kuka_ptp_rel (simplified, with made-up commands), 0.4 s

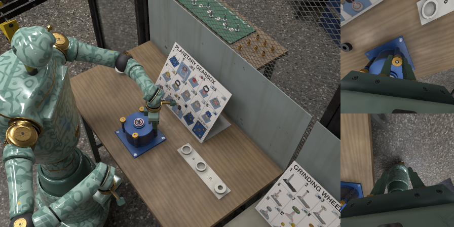R joints 71 76 -68 126 120 -111 -66, 369 -342 173, 0 1 -100, -50 -87 -1, 55. L joints 68 16 -64 87 108 -131 -69, 498 69 122, 0 0 -100, 4 -100 0, 27. Torso joints 351. Base. Camera 639 -918 1511, -4 60 -80, 100 7 0

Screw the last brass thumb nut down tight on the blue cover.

R: PTP_REL {A1 -0.30, A2 -0.13, A3 -0.09, A4 -0.28, A5 -0.38, A6 0.29, A7 -0.30}
L: PTP_REL {A1 -4.73, A2 -2.45, A3 6.70, A4 -0.07, A5 -0.85, A6 -7.83, A7 -49.08}
L: GRIP(13.9)
SET_torso({t1 1.6})
